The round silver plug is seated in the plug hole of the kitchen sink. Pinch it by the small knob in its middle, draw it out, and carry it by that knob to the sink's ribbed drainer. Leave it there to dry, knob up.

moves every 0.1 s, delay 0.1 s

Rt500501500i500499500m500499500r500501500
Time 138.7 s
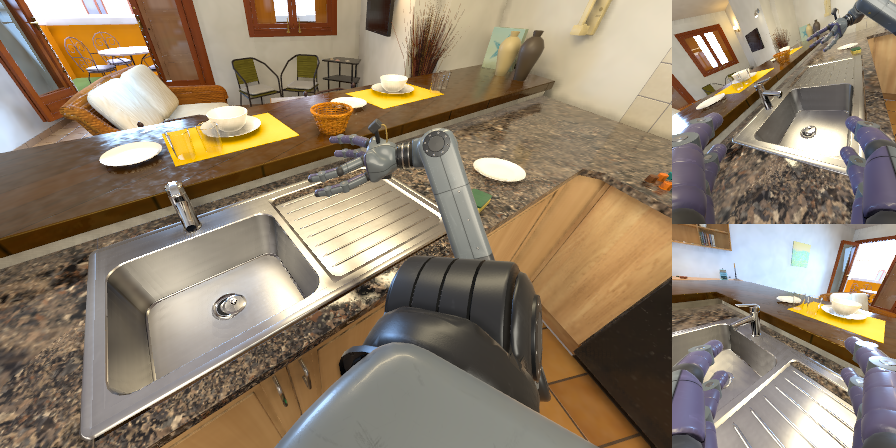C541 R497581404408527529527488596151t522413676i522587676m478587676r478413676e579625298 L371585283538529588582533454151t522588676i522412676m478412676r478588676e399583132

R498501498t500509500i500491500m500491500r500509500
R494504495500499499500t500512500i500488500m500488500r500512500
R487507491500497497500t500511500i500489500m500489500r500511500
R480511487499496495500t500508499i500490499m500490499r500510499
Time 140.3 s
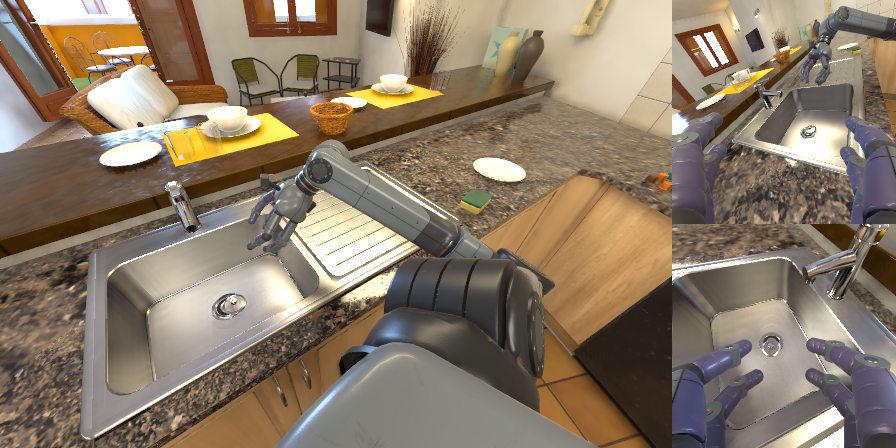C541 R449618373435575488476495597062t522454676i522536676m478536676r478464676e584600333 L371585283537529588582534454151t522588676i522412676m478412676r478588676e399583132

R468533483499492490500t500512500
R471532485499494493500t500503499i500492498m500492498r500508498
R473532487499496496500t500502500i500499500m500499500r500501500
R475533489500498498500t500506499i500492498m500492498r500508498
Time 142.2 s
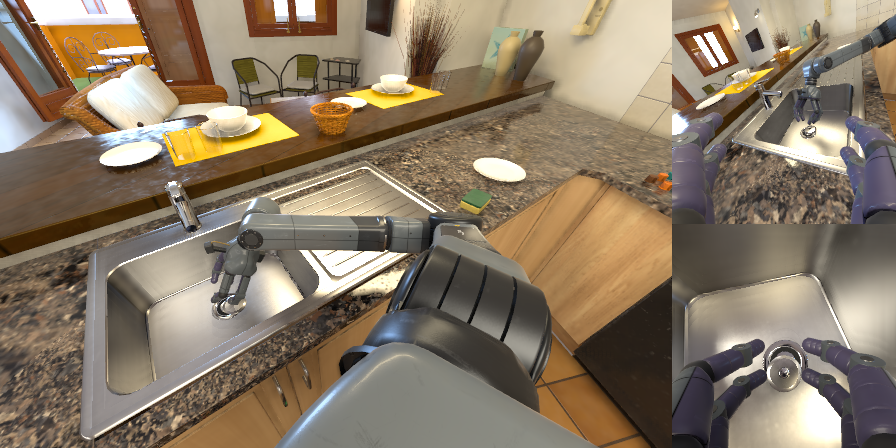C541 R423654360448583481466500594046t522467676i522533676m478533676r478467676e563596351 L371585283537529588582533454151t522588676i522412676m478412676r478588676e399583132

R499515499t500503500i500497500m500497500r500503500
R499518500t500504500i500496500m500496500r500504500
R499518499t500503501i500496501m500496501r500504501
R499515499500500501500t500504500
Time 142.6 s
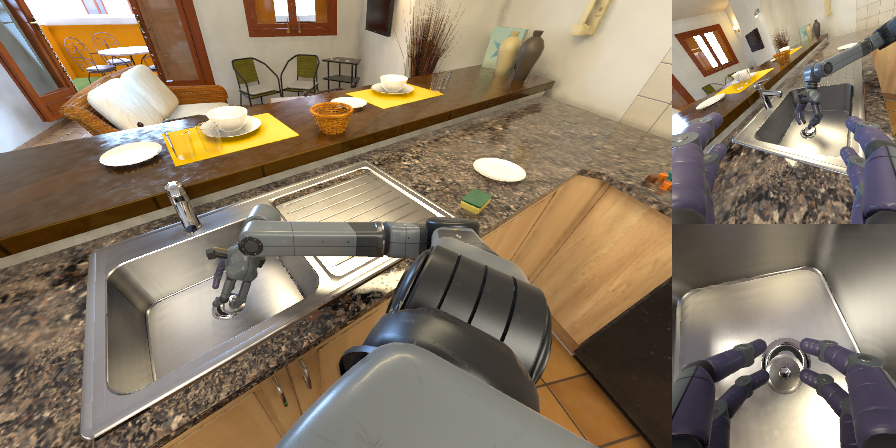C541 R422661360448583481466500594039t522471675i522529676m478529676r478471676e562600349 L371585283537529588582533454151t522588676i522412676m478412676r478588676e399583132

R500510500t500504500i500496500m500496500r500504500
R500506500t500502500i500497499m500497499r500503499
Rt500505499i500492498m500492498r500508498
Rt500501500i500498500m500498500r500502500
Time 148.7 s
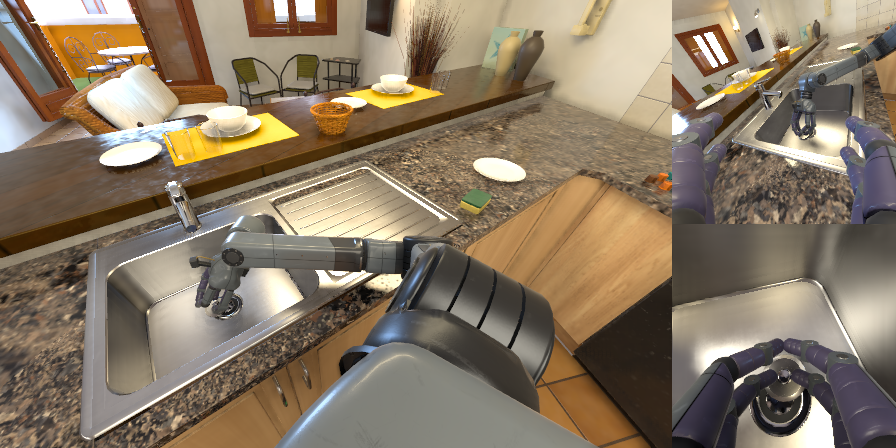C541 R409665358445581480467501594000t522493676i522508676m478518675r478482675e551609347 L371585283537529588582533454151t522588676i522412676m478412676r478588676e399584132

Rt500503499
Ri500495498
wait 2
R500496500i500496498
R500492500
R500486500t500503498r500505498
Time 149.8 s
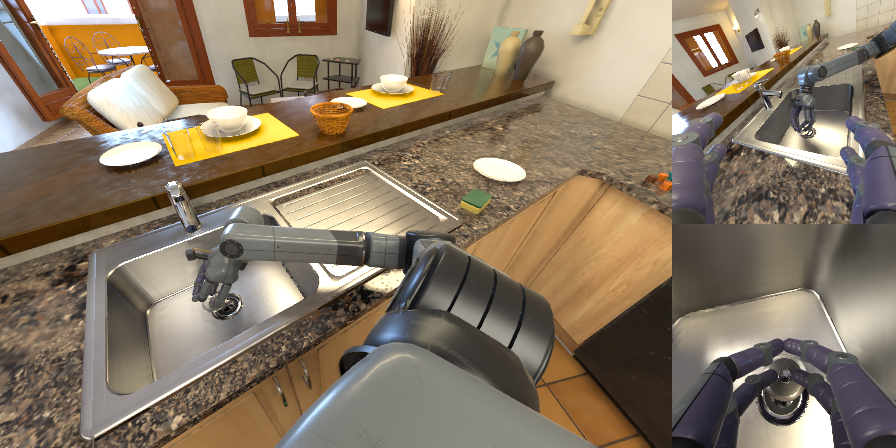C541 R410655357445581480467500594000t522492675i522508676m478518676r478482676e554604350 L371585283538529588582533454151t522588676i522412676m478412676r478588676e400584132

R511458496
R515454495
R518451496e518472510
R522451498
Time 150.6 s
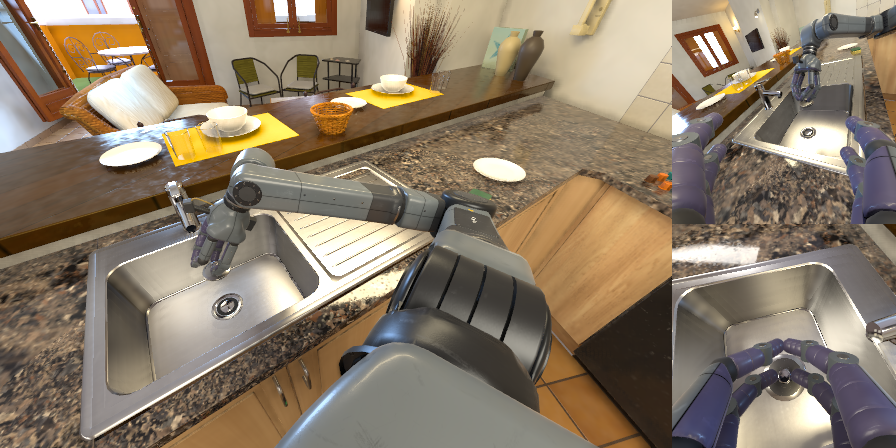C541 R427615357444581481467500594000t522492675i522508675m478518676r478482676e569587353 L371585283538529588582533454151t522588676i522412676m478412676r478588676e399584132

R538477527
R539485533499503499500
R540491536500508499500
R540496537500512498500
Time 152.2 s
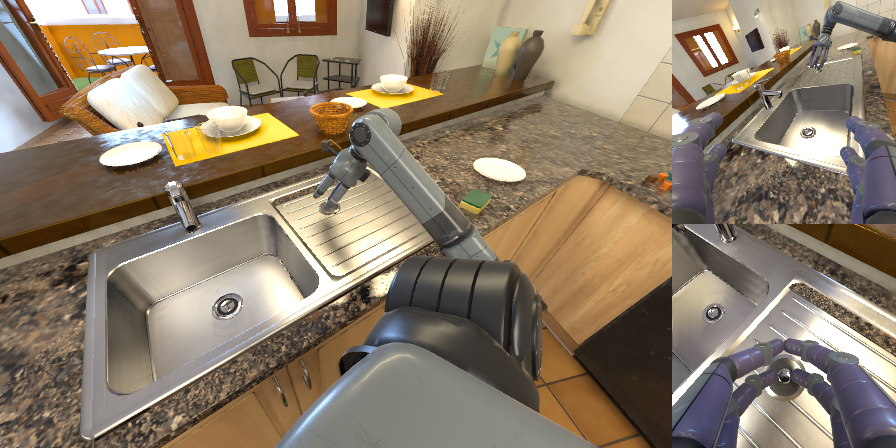C541 R496614414449584517532500595000t522492675i522508675m478518676r478482676e584609323 L371585283537529588582533454151t522588676i522412676m478412676r478588676e399584132

R515519511
R509516507
R505511503
R502506501
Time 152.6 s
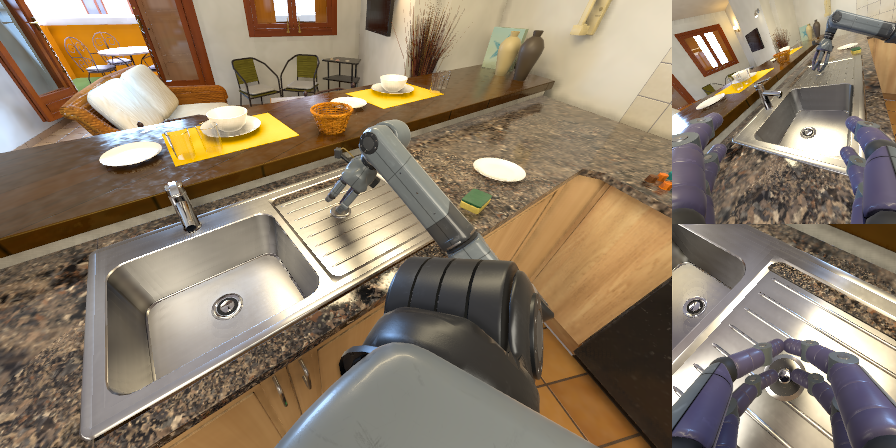C541 R502622419450585518535500594000t522492675i522508675m478518676r478482676e584610320 L371585283537529588582533454151t522588676i522412676m478412676r478588676e399584132

hold
hold
hold
hold
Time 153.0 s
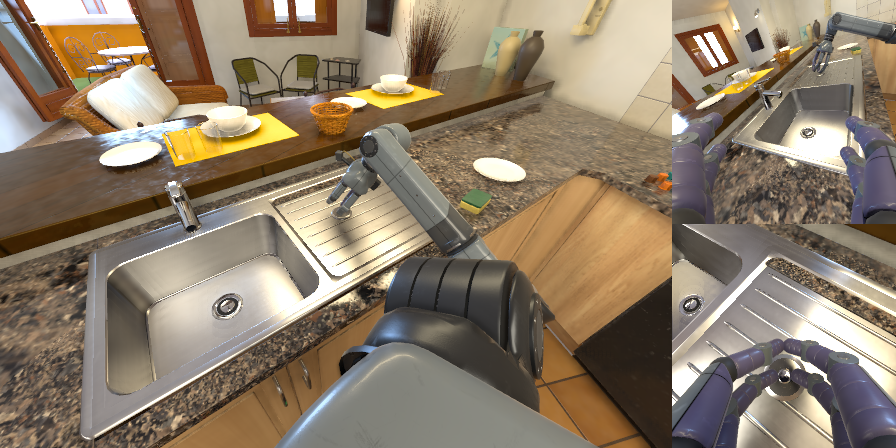C541 R503623419450585519535500594000t522492675i522508675m478518676r478482676e585611320 L371585283537529588582533454151t522588676i522412676m478412676r478588676e399584132

R500501499
R500503499
R500503500
R500503500
R500503500
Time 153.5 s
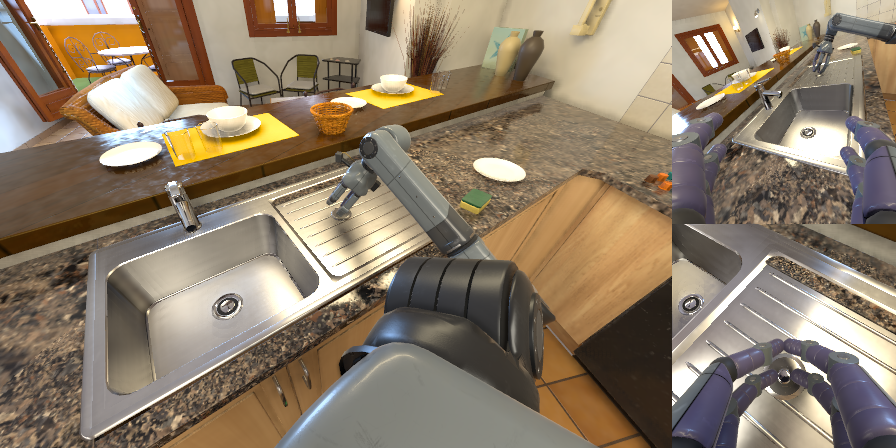C541 R503624419450585519535500594000t522492675i522508675m478518676r478482676e585611320 L371585283537529588582533454151t522588676i522412676m478412676r478588676e399584132

R500504500i500496499
R500505500
R500505500
R500500500
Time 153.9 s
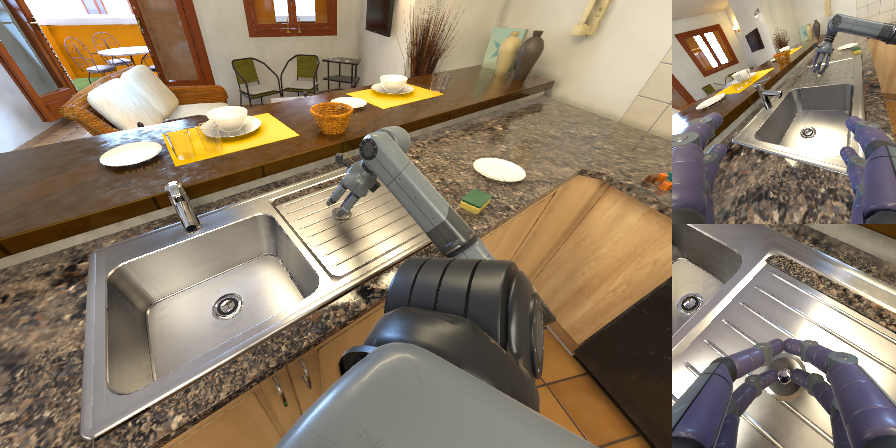C541 R503625419450585519535500594000t522492675i522508676m478518676r478482676e585611320 L371585283537529588582534454151t522588676i522412676m478412676r478588676e399584132

hold
hold
hold
hold
hold
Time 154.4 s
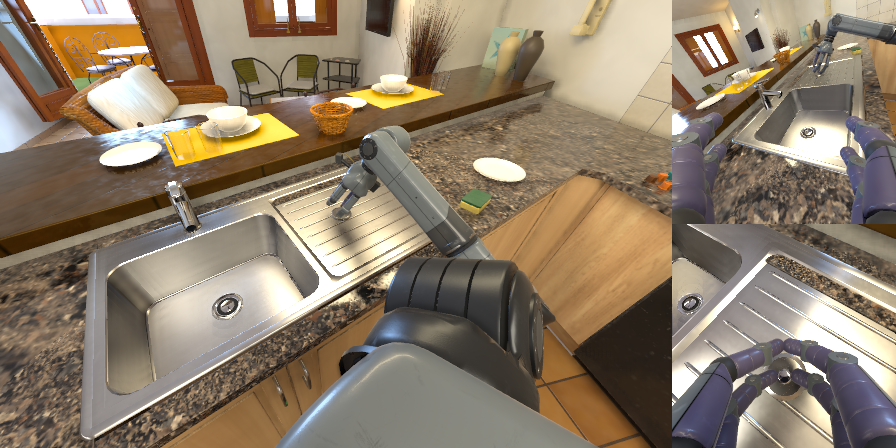C541 R503624419450585518535500594000t522492676i522508676m478518676r478482676e584611320 L371585283537529588582533454151t522588676i522412676m478412676r478588676e399584132

Rt500501499i500498499r500504499
Rt500495500i500504500m500499499r500501500
Rt500487500i500513500m500504499r500496500
Rt500483501i500517501m500506500r500493500
Rm500506500r500493500
Rt500494500i500508500r500494500
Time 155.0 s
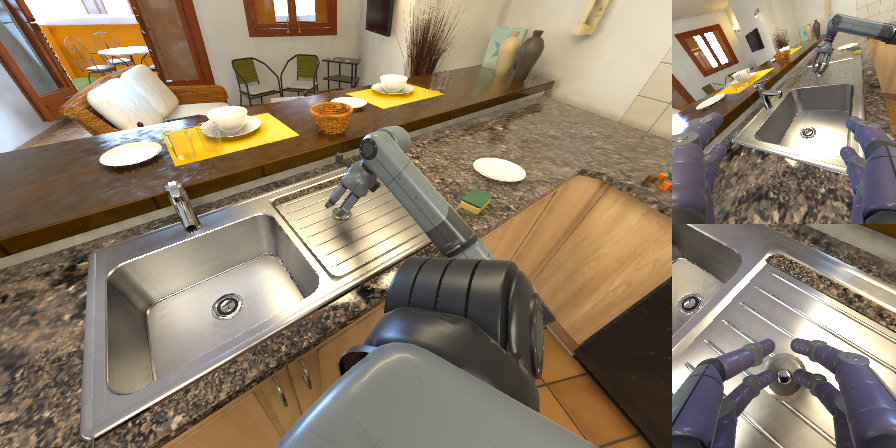C541 R503624419450585518535500594028t522476676i522523676m478522676r478477676e585611320 L371585283537529588582533454151t522588676i522412676m478412676r478588676e399584132

Rr500495501
Ri500501500r500498501
R500499500t500495500i500505500m500506500r500494500
R500496500r500493500
R501491500t500495500i500505500m500506500
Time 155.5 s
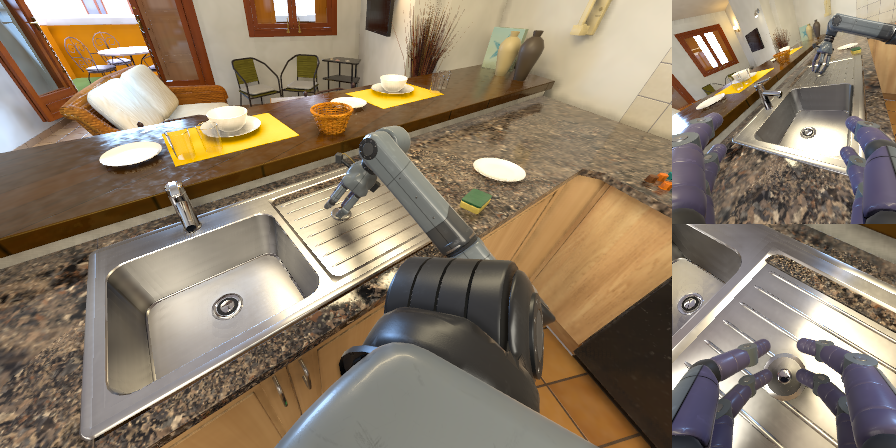C541 R503624419450585518535500594036t522472676i522528676m478527676r478472676e584611320 L371585283537529588582533454151t522588676i522412676m478412676r478588676e399584132

R503484499t500497500i500504500m500504500
R505477498t500495500i500505500m500505500r500496500
R508470497m500504500
R511465496t500495500i500505500m500505500r500495500
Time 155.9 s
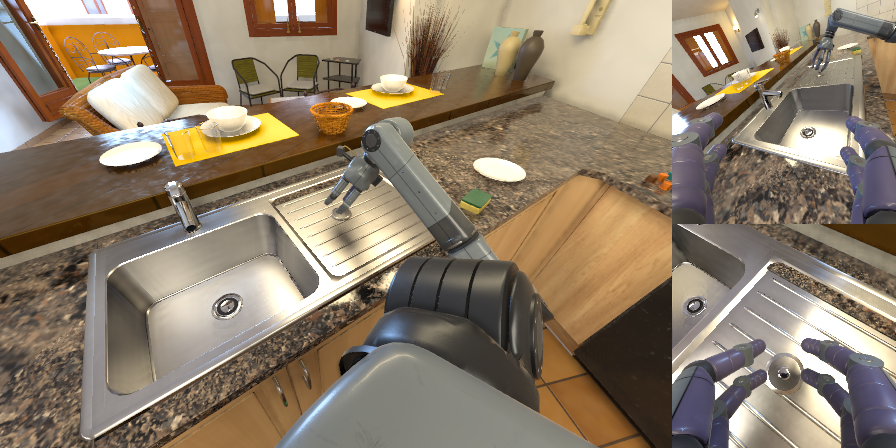C541 R504616418450585519535500594048t522466676i522533676m478533676r478466676e584610322 L371585283538529588582533454151t522588676i522412676m478412676r478588676e399584132

R514463495i500504500m500504500
R515464495t500495500i500506500m500505500r500495500e502492508
R513470495m500504500e504490507
R510477496t500495500i500505500m500505500r500495500e506489505
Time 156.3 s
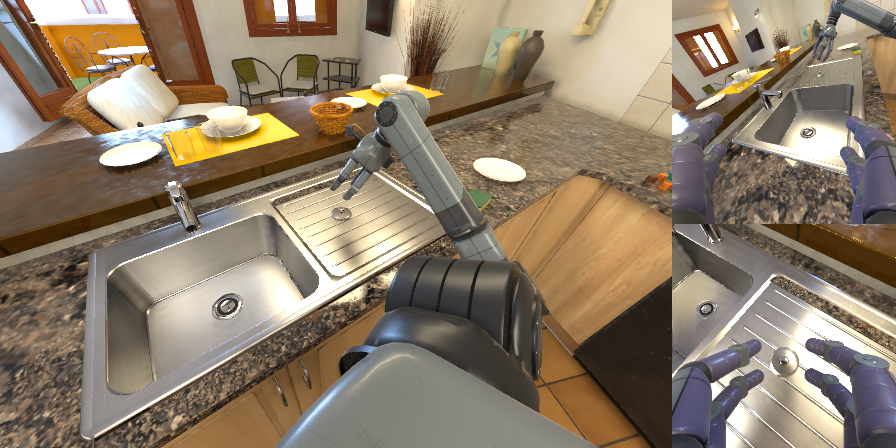C541 R510600416450584519535500594058t522461676i522539676m478538676r478462676e585606325 L371585283538529588582533454151t522588676i522412676m478412676r478588676e399584132

R507485497m500504500e505492503
R504491499
R502495500
Ri500501500
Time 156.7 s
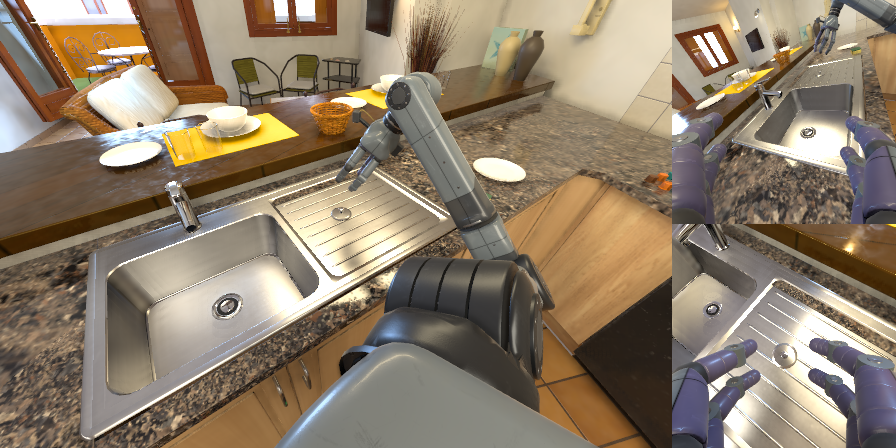C541 R513594415450585519535500594065t522457676i522542676m478542676r478458676e586604326 L371585283538529588582533454151t522588676i522412676m478412676r478588676e399584132

hold
hold
hold
hold
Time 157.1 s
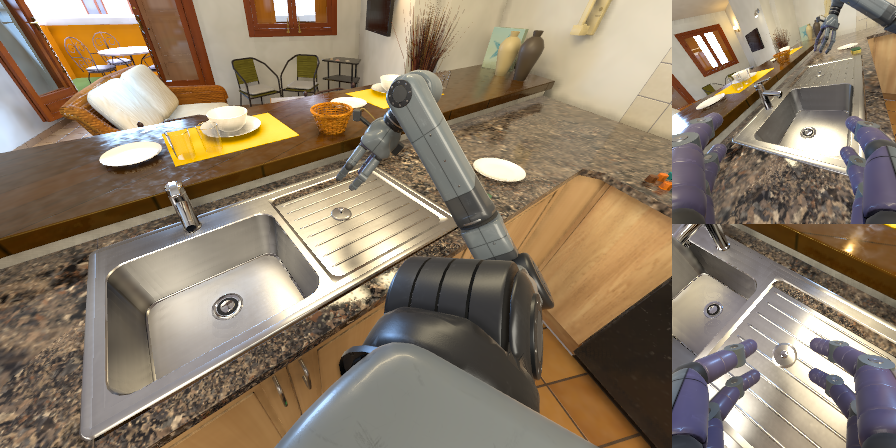C541 R513594415450585518535500594066t522457676i522543676m478542676r478458676e586604326 L371585283537529588582533454151t522588676i522412676m478412676r478588676e399584132

hold
hold
hold
hold
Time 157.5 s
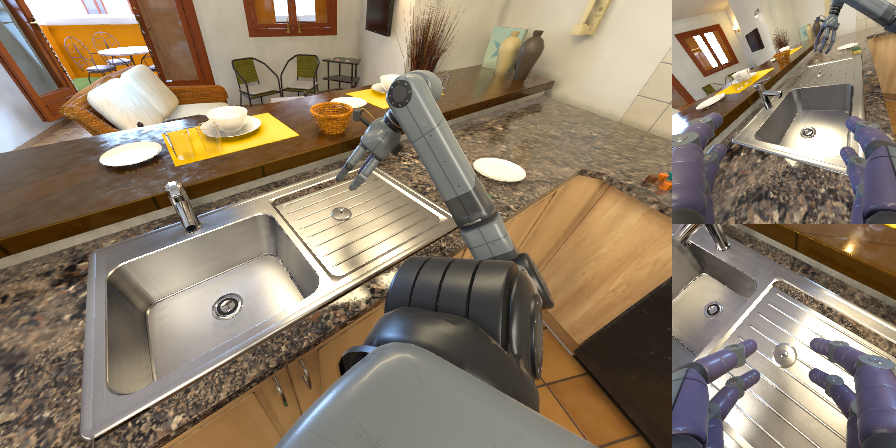C541 R513594415450585518535500594066t522457676i522543676m478542676r478458676e586604326 L371585283537529588582533454151t522588676i522412676m478412676r478588676e399584132

done
